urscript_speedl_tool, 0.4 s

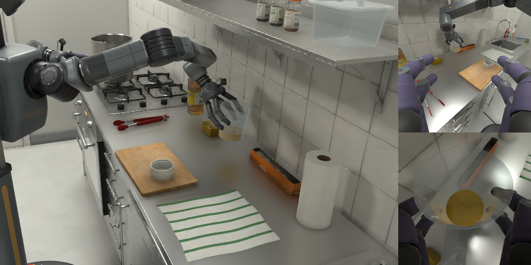R 155 680 1622, 60 71 -37, -53 1 -85, 106, tips 22 -64 177, 22 61 176, -22 56 176, -22 -59 176. L -456 521 1745, 93 19 -33, -33 -4 -94, 123, tips 22 73 177, 22 -69 177, -22 -69 177, -22 69 177. Camera 837, 1 42 91, 100 -3 0

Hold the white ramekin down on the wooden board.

speedl(in_tool([0.032, 0.105, 0.009, -0.69, -0.23, 0.82]), a=5) # right
rq_move(101) # right
set_thumb([0.000, 0.000, 0.000]) # right
set_index([0.000, 0.000, 0.000]) # right
set_middle([0.000, 0.000, 0.000]) # right
set_ring([0.000, 0.000, 0.000]) # right
speedl(in_tool([-0.070, 0.119, 0.209, -0.05, -0.20, 0.04]), a=5) # left
rq_move(46) # left
set_thumb([0.000, 0.017, -0.004]) # left
set_index([0.000, -0.035, -0.006]) # left
set_middle([0.000, -0.035, -0.006]) # left
set_ring([0.000, 0.035, -0.006]) # left
